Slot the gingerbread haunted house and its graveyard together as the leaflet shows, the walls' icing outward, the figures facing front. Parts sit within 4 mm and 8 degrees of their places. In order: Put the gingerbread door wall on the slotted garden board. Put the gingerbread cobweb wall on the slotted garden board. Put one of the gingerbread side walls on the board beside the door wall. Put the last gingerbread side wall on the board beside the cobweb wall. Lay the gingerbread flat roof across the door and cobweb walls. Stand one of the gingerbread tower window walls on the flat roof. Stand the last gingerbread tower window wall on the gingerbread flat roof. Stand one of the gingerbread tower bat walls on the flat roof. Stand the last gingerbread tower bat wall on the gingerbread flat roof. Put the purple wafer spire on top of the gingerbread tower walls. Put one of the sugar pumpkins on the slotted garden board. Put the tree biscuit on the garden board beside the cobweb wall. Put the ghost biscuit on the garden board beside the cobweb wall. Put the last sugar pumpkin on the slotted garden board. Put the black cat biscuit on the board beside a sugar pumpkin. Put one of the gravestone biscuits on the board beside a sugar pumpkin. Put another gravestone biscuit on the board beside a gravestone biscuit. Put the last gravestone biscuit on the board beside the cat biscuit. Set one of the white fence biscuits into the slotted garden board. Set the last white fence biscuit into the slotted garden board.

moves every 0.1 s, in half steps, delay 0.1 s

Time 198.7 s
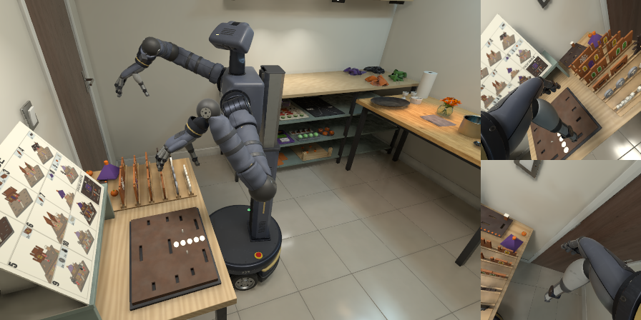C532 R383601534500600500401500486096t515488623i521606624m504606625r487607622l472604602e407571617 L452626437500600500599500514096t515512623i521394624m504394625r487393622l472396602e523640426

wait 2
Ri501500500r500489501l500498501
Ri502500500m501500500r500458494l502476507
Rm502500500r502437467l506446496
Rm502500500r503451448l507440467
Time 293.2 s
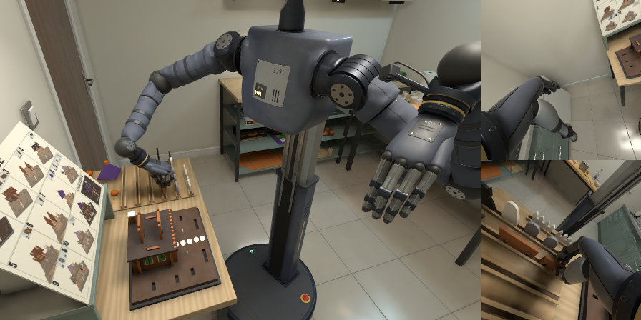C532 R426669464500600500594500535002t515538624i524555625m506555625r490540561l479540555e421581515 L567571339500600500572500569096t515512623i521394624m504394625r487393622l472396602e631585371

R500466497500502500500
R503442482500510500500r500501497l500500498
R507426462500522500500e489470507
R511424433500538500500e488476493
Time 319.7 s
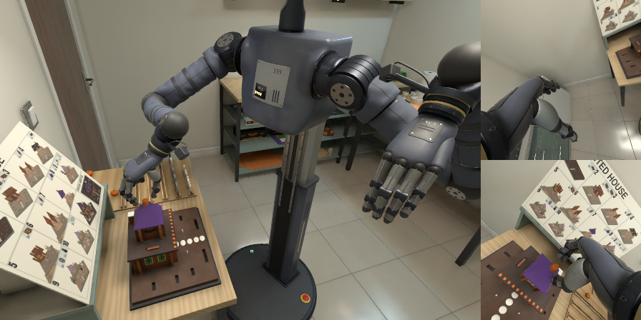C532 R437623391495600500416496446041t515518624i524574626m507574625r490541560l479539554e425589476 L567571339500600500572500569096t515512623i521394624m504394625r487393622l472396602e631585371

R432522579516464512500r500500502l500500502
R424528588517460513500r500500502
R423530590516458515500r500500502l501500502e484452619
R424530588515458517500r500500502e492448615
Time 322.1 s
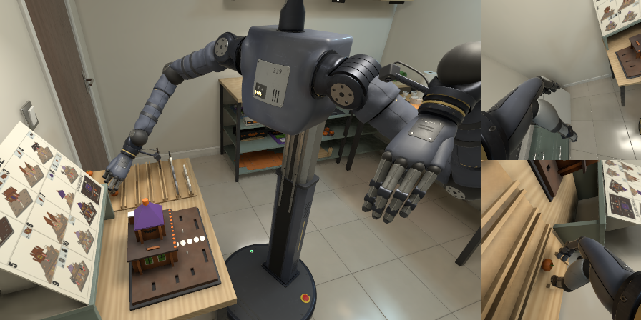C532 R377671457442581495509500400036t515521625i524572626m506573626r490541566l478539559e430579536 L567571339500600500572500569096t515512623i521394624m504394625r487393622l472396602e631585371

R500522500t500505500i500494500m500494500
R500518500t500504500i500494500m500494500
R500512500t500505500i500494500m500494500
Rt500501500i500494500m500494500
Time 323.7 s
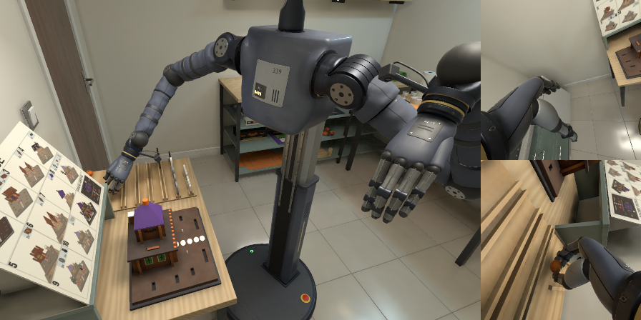C532 R380668455442581495509500400018t514528624i524563626m506558625r491541560l479539555e429575537 L567571339500600500572500569096t515512623i521394624m504394625r487393622l472396602e631585371

R578438439500498500500l500501498
R585442432500496500500e485484486
R585444429r500501498l500501498
R585444429500498500500
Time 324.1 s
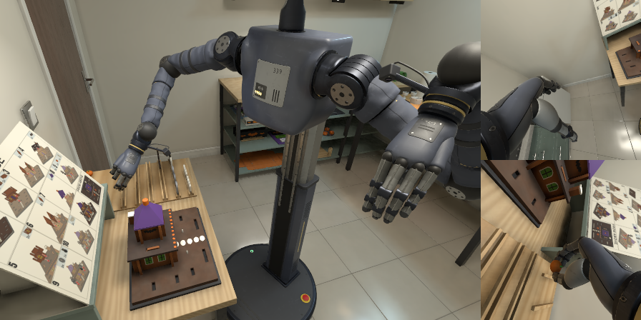C532 R394656444441581494511500401018t514528624i524563626m506558625r490541558l479540553e426571536 L567571339500600500572500569096t515512623i521394624m504394625r487393622l472396602e631585371

R587444431
R588444429500496500500r500502499l500501499
R586444428
R585444429500498500500e483530434
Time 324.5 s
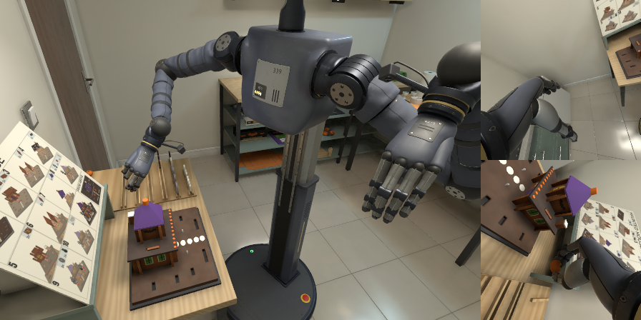C532 R413644429441581493513500401018t514528624i524563626m506558625r490542556l478541551e424574529 L567571339500600500572500569096t515512623i521394624m504394625r487393622l472396602e631585371

R585442429500498500500
R585444429500496500500
R588448429
R589462427500498500500e504542387
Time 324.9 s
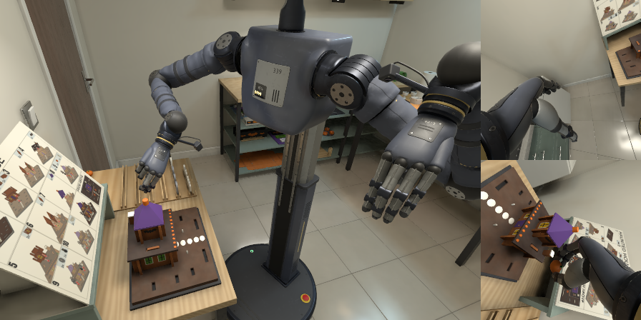C532 R432631413442581491515500401018t514528624i524563626m506558625r490543555l478542550e421582513 L567571339500600500572500569096t515512623i521394624m504394625r487393622l472396602e631585371

R591486429501498498500e515544383
R585526432500496500500e531552398
R576564438
R566588447500498500500
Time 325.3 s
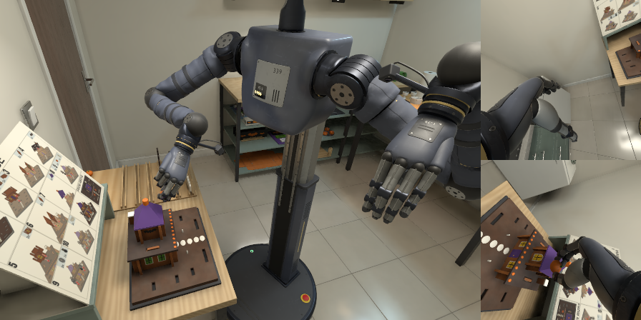C532 R451629398442581490517500401018t514528624i524563626m506558625r490543555l478542550e424592489 L567571339500600500572500569096t515512623i521394624m504394625r487393622l472396602e631585371

R557598456t502511498i498490497m500497499
R542604469t502513497e547544476
R526604482498498499500e537534491
R511588493e526526502
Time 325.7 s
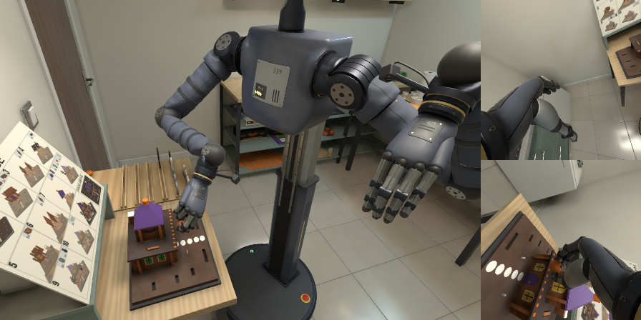C532 R464649388442581490517501402018t514528624i524563626m506558625r490543555l478542550e436604479 L567571339500600500572500569096t515512623i521394624m504394625r487393622l472396602e631585371

R502566501i498489497e518518506
R498546503
R499532502t502511497i498490497
R499520502t502509498i498492497m500499499
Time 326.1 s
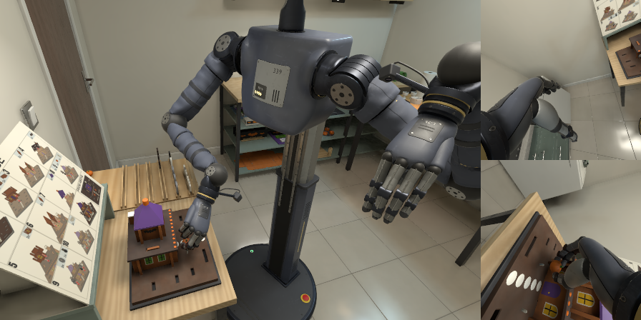C532 R465664387442581490518500402018t514528624i525563626m506558625r490543555l478542550e441608479 L567571339500600500572500569096t515512623i521394624m504394625r487393622l472396602e631585371

hold
Rt502510498
hold
hold
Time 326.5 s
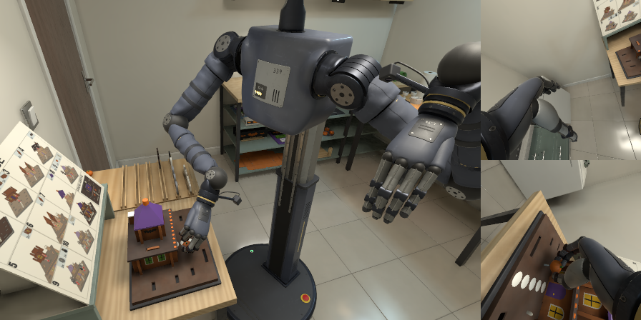C532 R465667387442581489518500402018t514527624i524563626m506558625r490543555l478542550e441609479 L567571339500600500572500569096t515512623i521394624m504394625r487393622l472396602e631585371

R499502502493494499500
R499506502487490497500
R498510503485490496500
R496510502487492497500
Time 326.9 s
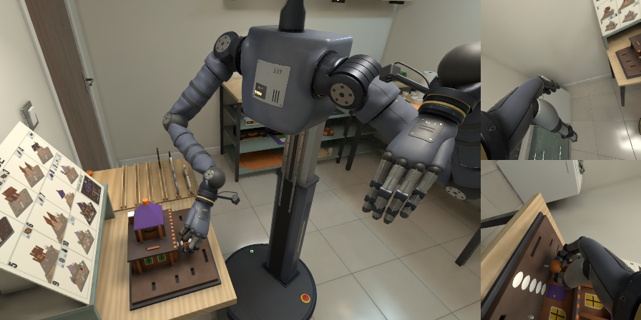C532 R465667387444581482523494403018t514527624i524563626m506559625r490543555l478542550e441609482 L567571339500600500572500569096t515512623i521394624m504394625r487393622l472396602e631585371

R497510500
R497510500497498500500
R500510500
R502512501
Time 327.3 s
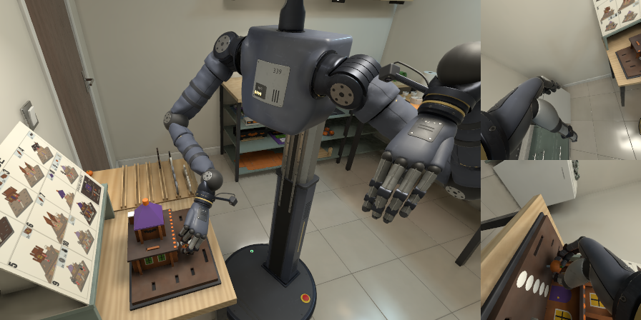C532 R464670387445580476526489404018t514527624i524563626m506558625r490543555l478542550e441609485 L567571339500600500572500569096t515512623i521394624m504394625r487393622l472396602e631585371

R502510501
R500510500
R500512500
hold
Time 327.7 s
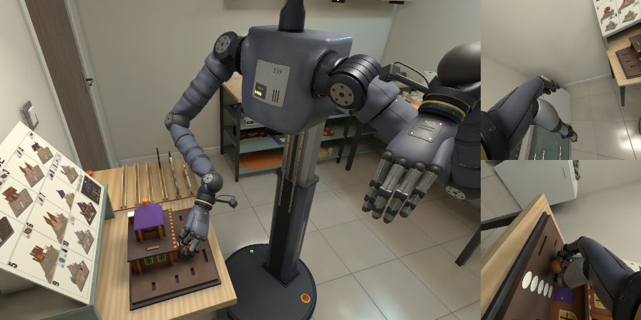C532 R464673387445580476526489404018t514527624i524563626m506558625r490543555l478542550e442610485 L567571339500600500572500569096t515512623i521394624m504394625r487393622l472396602e631585371

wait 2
R497504500t502506498i499494498m500499500
Rt500501500i500499500m500499500
Rt500499500i500501500m500501500
R499500502t500498500i500503500m500503500
R500498500t500497500i500504500m500504500
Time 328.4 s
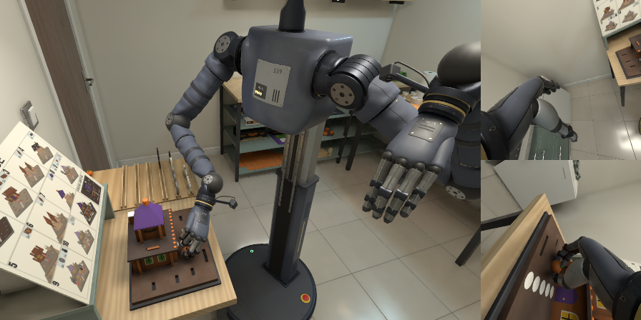C532 R464673387445580476526489404020t514526625i525564626m506559625r490543555l478542550e442610485 L567571339500600500572500569096t515512623i521394624m504394625r487393622l472396602e631585371

R500492500t500495500i500506500m500508500r500500501l500500501
R500478500t501491500i499510500m500515501r500498504l500499503
R500460500t501494500m500512501r500497505l501497504e481484498
R500432500r500498506l500499504e472476496
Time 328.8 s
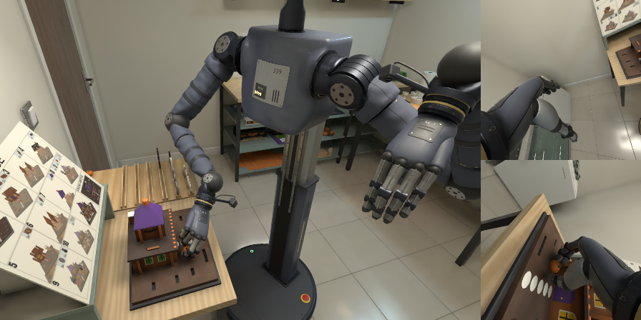C532 R464671387445580476526489404034t514521624i524571626m506568625r490542557l478541552e441610485 L567571339500600500572500569096t515512623i521394624m504394625r487393622l472396602e631585371

R496408505501502498500m500502500l500500502e467470500
R484400531502512494500l500500502e465468519
R472404559502522491500r500500502e467470540
R460424585503530490500r500500502l501500502e471472561
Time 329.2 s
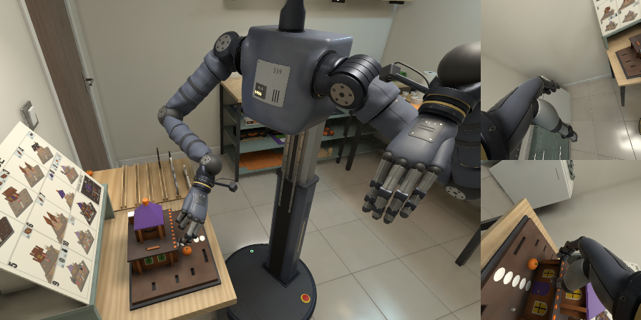C532 R463653389446581478522489403044t515517624i524576626m506576625r490540563l478540556e434604487 L567571339500600500572500569096t515512623i521394624m504394625r487393622l472396602e631585371

R452444602504536485500r500500502e476474577
R447466611503540482500r500500502l500500502e483472591
R445482614502540484500e488466600
R445500617502540484500e495458605
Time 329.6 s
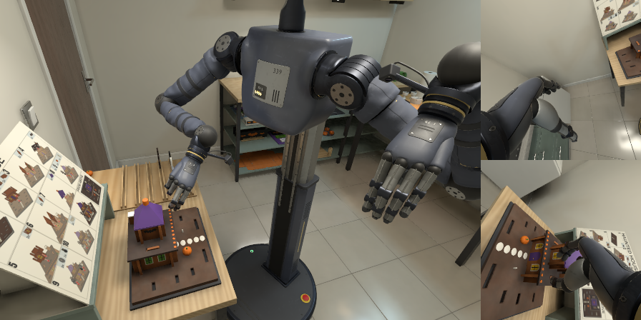C532 R452640414453588495493490401044t515517624i524576626m506576625r490540566l478540558e428595509 L567571339500600500572500569096t515512623i521394624m504394625r487393622l472396602e631585371

R445514617501542483500l501500501e501450607
R443518616498542483500e505438605
R445520614498540483500e504424602
R446520615497538485500
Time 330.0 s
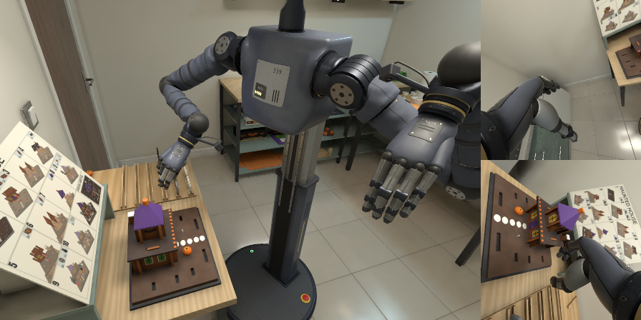C532 R442642436463593506465492406044t515517624i524576626m506576625r490540566l479540559e428586527 L567571339500600500572500569096t515512623i521394624m504394625r487393622l472396602e631585371

R445520617495538484500
R445518617495540484500
R445518617494540485500
R445520617491538485500
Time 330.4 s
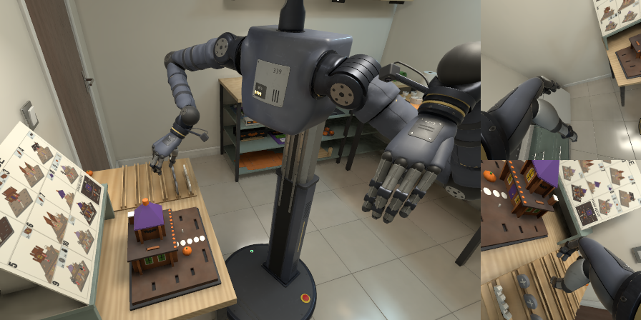C532 R430646462478597511439495421044t515517624i524576626m506576625r490540566l479540559e431565545 L567571339500600500572500569096t515512623i521394624m504394625r487393622l472396602e631585371

R445520617491538485500
R445518617490540487500
R446518615489538489500
R450518610489536489500
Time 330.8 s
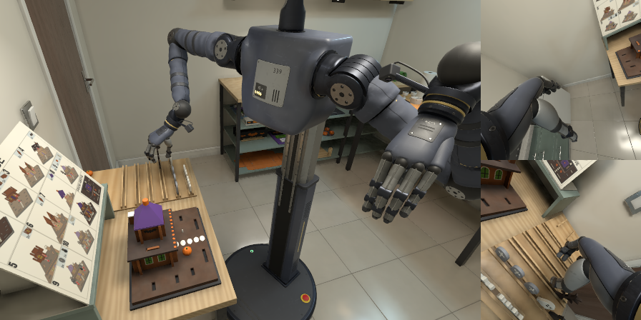C532 R419650487491599508419497442044t515517624i524576626m506576625r490540566l479540559e435545553 L567571339500600500572500569096t515512623i521394624m504394625r487393622l472396602e631585371

R457516598489532491500
R468512574492524494500
R479506547494516495500
R488502521
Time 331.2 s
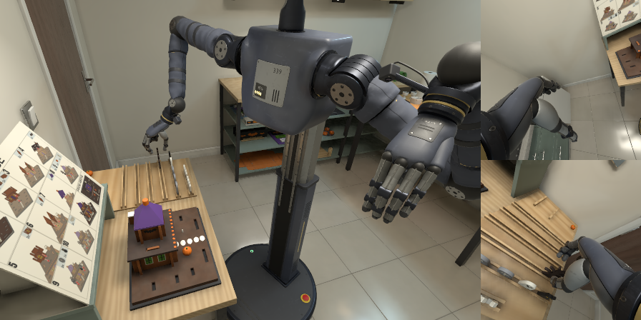C532 R410654508499600502407500462044t515517624i524576626m506576625r490540566l479540559e437536554 L567571339500600500572500569096t515512623i521394624m504394625r487393622l472396602e631585371

R496500505
hold
hold
hold
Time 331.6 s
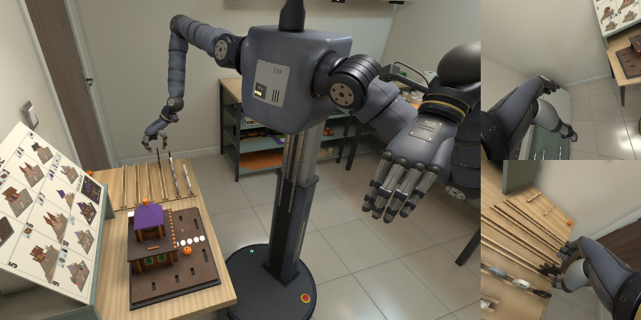C532 R409654510500600500406500465044t515517624i524576626m506576625r490540566l479540559e438535554 L567571339500600500572500569096t515512623i521394624m504394625r487393622l472396602e631585371

hold
R500510500t500505500i500494500m500495500
R503518500
R503520500500502500500t500505500i500493500m500495500
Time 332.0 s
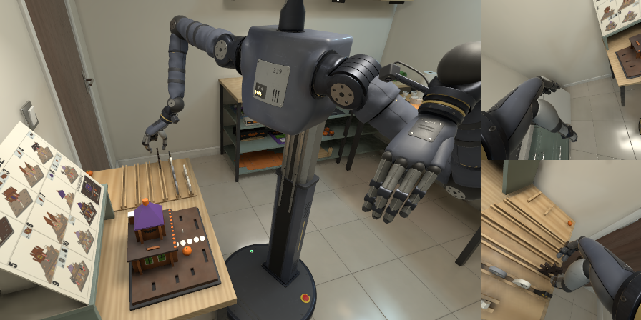C532 R409656510500600500406500465038t515520624i524573626m506573625r490540566l479540559e438535554 L567571339500600500572500569096t515512623i521394624m504394625r487393622l472396602e631585371

R500520500t500504500i500493500m500495500
R499520502t500504500i500493500m500495500
R500520500t500504500i500493500m500495500
R500516500t500505500i500493500m500495500
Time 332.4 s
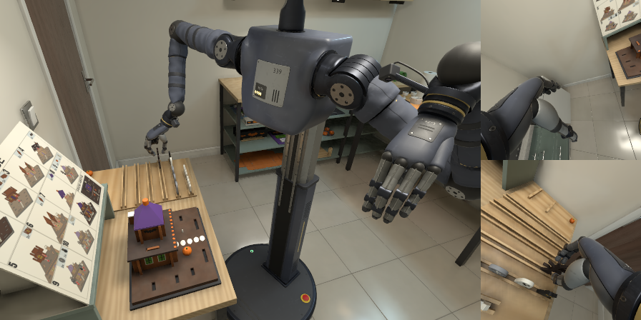C532 R409660510500600500406500466026t515525625i524564626m506566625r490540566l479540559e437540554 L567571339500600500572500569096t515512623i521394624m504394625r487393622l472396602e631585371

R500512500t500505500i500493500m500495500
R500506500t500505500i500493499m500495500
R500504500t500505500i500493499m500494500
Rt500505500i500494500m500494500
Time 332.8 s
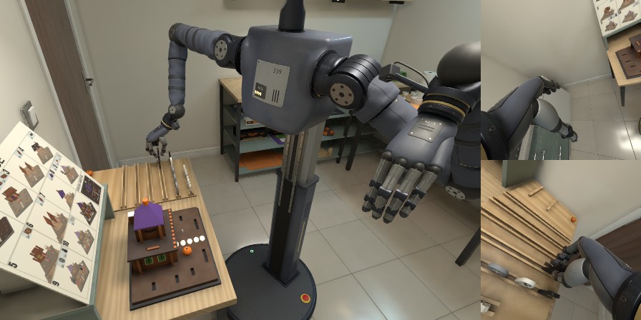C532 R409662510500600500406500466012t515531625i524555626m506560626r490540566l479540559e436542554 L567571339500600500572500569096t515512623i521394624m504394625r487393622l472396602e631585371

R500502500t500505500m500494500
Rt500501500i500499500m500494500
Rt500503499i499495498m500499499
Rt501509497i499494498m500498498r500500498l500500499
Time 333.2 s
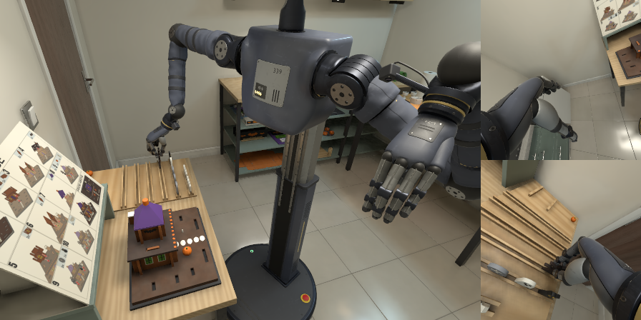C532 R409663510500600500406500466005t515533625i524551626m506553626r490540566l479540559e436543554 L567571339500600500572500569096t515512623i521394624m504394625r487393622l472396602e631585371

Rt502516495i499494498m499497497r500500497l500500497
Rt502517495m499496498r500500497
Rt501515495r500500497l501500498
Ri497493497r500500497l501501498
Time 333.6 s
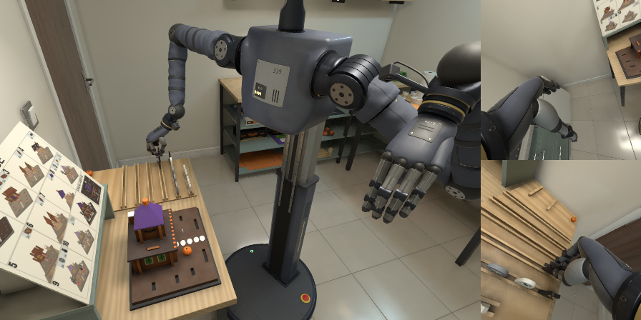C532 R409663510500600500406500466002t515534624i525551626m506552624r490540563l479540556e436543554 L567571339500600500572500569096t515512623i521394624m504394625r487393622l472396602e631585371

Rr500500497l500500498
R500498500
R500484500r500500497l500500498
R502466497
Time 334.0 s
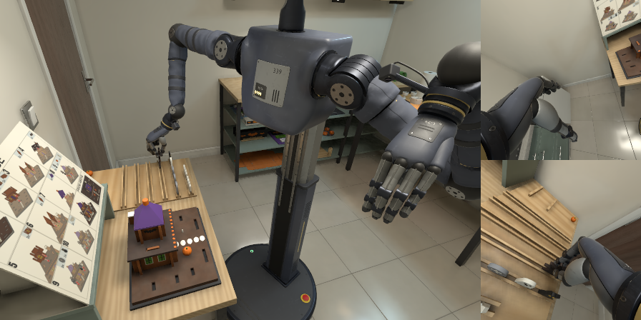C532 R409662510500600500406500466002t515534624i524550626m506552624r490540560l479540554e436543554 L567571339500600500572500569096t515512623i521394624m504394625r487393622l472396602e631585371

R510446480
R523434454t503515496i499495498r500501498l500501498
R536444424
R547460400500502500500
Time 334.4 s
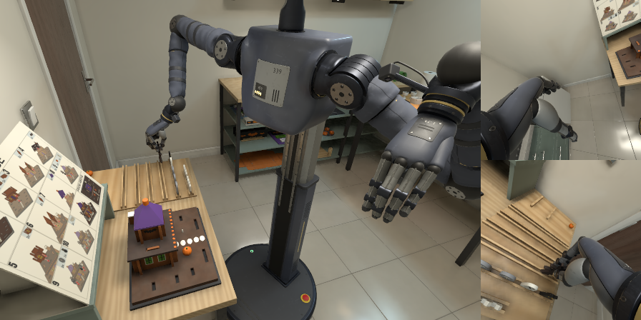C532 R412650504500600500406500466002t513534624i523549625m506553625r491540557l479541552e438535554 L567571339500600500572500569096t515512623i521394624m504394625r487393622l472396602e631585371

R552468391i499497498m500495497r499502499l500501499
R553468389
R553468389
R553468389500502500500
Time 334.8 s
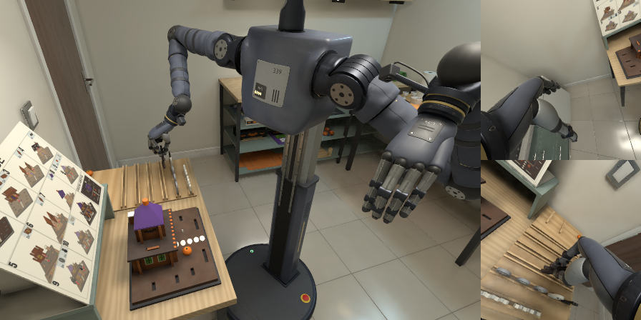C532 R425642477500600500406500467002t513534625i524549625m506553624r490542556l478542551e434550551 L567571339500600500572500569096t515512623i521394624m504394625r487393622l472396602e631585371

R553468389e471622442
R553468389500502500500e472628418
R553468389e476628393
R553470389500502500500t505515495r500501500e484622374
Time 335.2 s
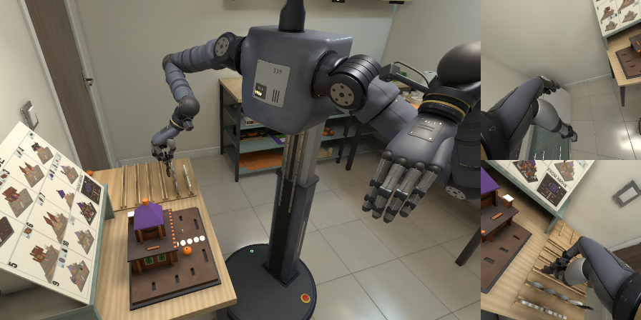C532 R435636456500600500405500468002t513534625i524549625m506553624r490542556l478542551e429570541 L567571339500600500572500569096t515512623i521394624m504394625r487393622l472396602e631585371

R553468389e495608357
R552468394e504586351
R543476415500502500500e505554375
R532482436e488506397
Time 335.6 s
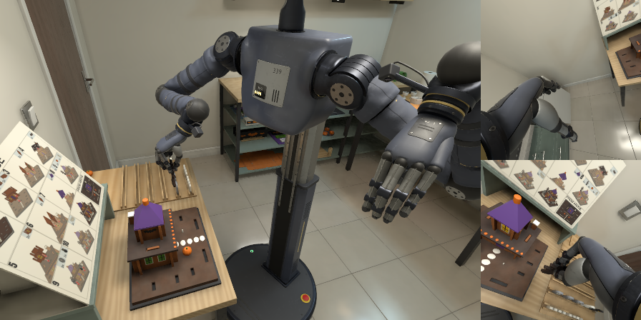C532 R446629433500600500405500469002t514534625i524549625m506553624r490543556l478542551e427593511 L567571339500600500572500569096t515512623i521394624m504394625r487393622l472396602e631585371

R525486448e462454402
R522486452e456430400
R527480435e469424383
R539472407500502500500e492428357
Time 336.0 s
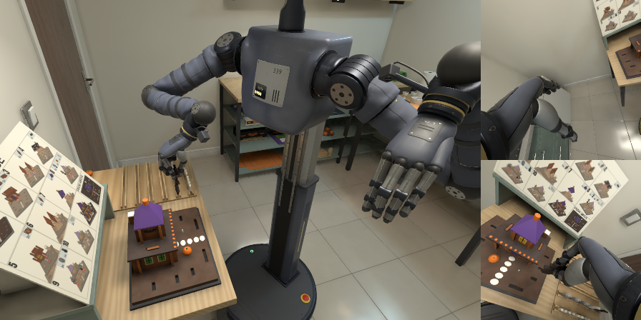C532 R452626421499600500405499470002t514534624i524549625m506553624r490543556l478542551e422587489 L567571339500600500572500569096t515512623i521394624m504394625r487393622l472396602e631585371

R534466387e503420358
R515464380e509404381
R489470380e513396404
R471478384500502500500e519422426
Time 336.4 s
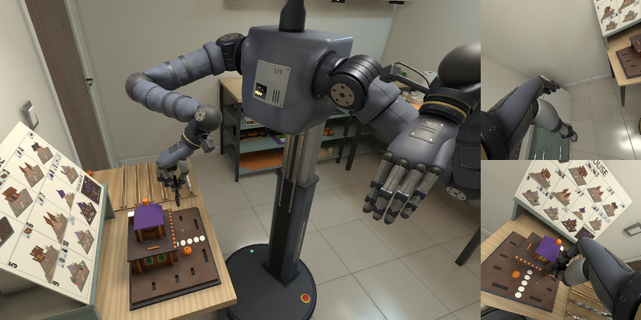C532 R457619396499600500404499471002t514534624i524549625m506553624r490543556l478542551e421569460 L567571338500600500572500569096t515512623i521394624m504394625r487393622l472396602e631585371

R463506391498502499500e528474444
R466544397e535516454
R471576407e541544461
R472592415
